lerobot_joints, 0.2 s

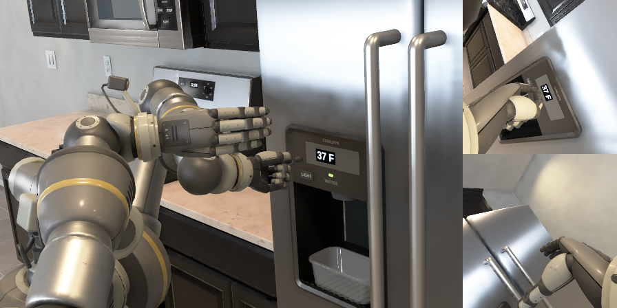R joints 134 18 -51 118 -129 87 -35, 446 105 1488, 34 93 -13, 93 -32 17, 81, tips 13 -10 103, 18 89 104, 3 90 105, -11 90 102, -24 88 86. L joints 27 138 28 141 -102 108 42, 440 349 1350, 88 47 2, 43 -81 41, 0, tips 27 -66 79, 24 -93 102, 4 -34 53, -8 -32 50, -18 -32 46. Torso joints 205. Camera 859 -698 1693, -45 85 -27, 89 45 -8
{"right_j1.pos": 134.4, "right_j2.pos": 18.2, "right_j3.pos": -50.7, "right_j4.pos": 118.5, "right_j5.pos": -129.5, "right_j6.pos": 87.0, "right_j7.pos": -35.1, "right_grip.pos": 100, "right_thumb_x.pos": 12.5, "right_thumb_y.pos": -10.3, "right_thumb_z.pos": 103.3, "right_index_x.pos": 17.8, "right_index_y.pos": 89.0, "right_index_z.pos": 104.3, "right_middle_x.pos": 3.3, "right_middle_y.pos": 89.6, "right_middle_z.pos": 105.3, "right_ring_x.pos": -10.6, "right_ring_y.pos": 89.9, "right_ring_z.pos": 102.2, "right_little_x.pos": -23.7, "right_little_y.pos": 87.8, "right_little_z.pos": 85.8, "left_j1.pos": 26.6, "left_j2.pos": 138.0, "left_j3.pos": 28.4, "left_j4.pos": 140.6, "left_j5.pos": -101.5, "left_j6.pos": 107.6, "left_j7.pos": 42.4, "left_grip.pos": 0, "left_thumb_x.pos": 27.2, "left_thumb_y.pos": -65.9, "left_thumb_z.pos": 79.3, "left_index_x.pos": 23.9, "left_index_y.pos": -92.5, "left_index_z.pos": 101.9, "left_middle_x.pos": 4.4, "left_middle_y.pos": -33.6, "left_middle_z.pos": 53.4, "left_ring_x.pos": -8.4, "left_ring_y.pos": -31.8, "left_ring_z.pos": 49.5, "left_little_x.pos": -18.5, "left_little_y.pos": -31.8, "left_little_z.pos": 45.6, "t1.pos": 204.7}

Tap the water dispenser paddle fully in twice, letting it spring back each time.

{"right_j1.pos": 134.3, "right_j2.pos": 18.2, "right_j3.pos": -50.7, "right_j4.pos": 118.6, "right_j5.pos": -129.5, "right_j6.pos": 86.9, "right_j7.pos": -35.2, "right_grip.pos": 100, "right_thumb_x.pos": 12.5, "right_thumb_y.pos": -10.3, "right_thumb_z.pos": 103.3, "right_index_x.pos": 17.8, "right_index_y.pos": 89.0, "right_index_z.pos": 104.3, "right_middle_x.pos": 3.3, "right_middle_y.pos": 89.6, "right_middle_z.pos": 105.3, "right_ring_x.pos": -10.6, "right_ring_y.pos": 89.9, "right_ring_z.pos": 102.2, "right_little_x.pos": -23.7, "right_little_y.pos": 87.8, "right_little_z.pos": 85.8, "left_j1.pos": 17.3, "left_j2.pos": 138.6, "left_j3.pos": 27.5, "left_j4.pos": 140.9, "left_j5.pos": -102.9, "left_j6.pos": 108.3, "left_j7.pos": 58.5, "left_grip.pos": 0, "left_thumb_x.pos": 27.1, "left_thumb_y.pos": -66.0, "left_thumb_z.pos": 79.4, "left_index_x.pos": 24.0, "left_index_y.pos": -92.5, "left_index_z.pos": 101.9, "left_middle_x.pos": 4.4, "left_middle_y.pos": -33.6, "left_middle_z.pos": 53.8, "left_ring_x.pos": -8.6, "left_ring_y.pos": -31.8, "left_ring_z.pos": 49.7, "left_little_x.pos": -18.5, "left_little_y.pos": -32.0, "left_little_z.pos": 45.9, "t1.pos": 204.9}
